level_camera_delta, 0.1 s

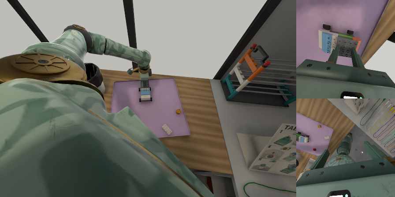R 346 164 72, 0 100 0, 68 0 -73, 110. L -25 567 516, 0 100 9, -9 -9 99, 37. Base. Head 47 56. Camera 685, 0 83 56, 100 0 0

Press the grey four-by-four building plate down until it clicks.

R501501503500500500500 L500516501491500500501 B500500500 E500500
